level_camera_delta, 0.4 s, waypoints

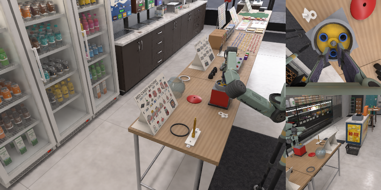R 622 800 1452, 0 100 0, -49 0 87, 22. Base. Camera 998, -2 53 85, 100 3 0

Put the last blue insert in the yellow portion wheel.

R500501500500500500515 B500500500
